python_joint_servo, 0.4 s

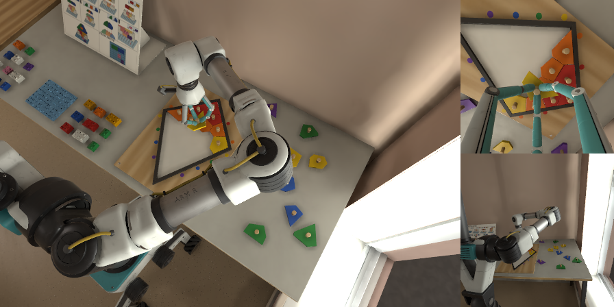R joints 116 34 -105 101 -80 81 -123, 533 -66 80, 0 -1 -100, 99 13 0, 10, tips 0 -11 199, 9 5 200, -11 6 199. Torso joints 202. Base. Camera 207 -473 941, 31 25 -92, 60 -80 -1
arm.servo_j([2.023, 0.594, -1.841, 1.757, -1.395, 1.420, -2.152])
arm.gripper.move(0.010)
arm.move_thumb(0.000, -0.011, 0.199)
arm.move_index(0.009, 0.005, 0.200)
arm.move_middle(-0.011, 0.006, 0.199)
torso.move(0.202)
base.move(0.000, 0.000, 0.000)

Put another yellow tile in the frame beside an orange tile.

arm.servo_j([1.978, 0.386, -1.788, 1.754, -1.400, 1.410, -2.552])
arm.gripper.move(0.000)
arm.move_thumb(0.000, -0.007, 0.198)
arm.move_index(0.003, 0.001, 0.198)
arm.move_middle(-0.006, 0.003, 0.197)
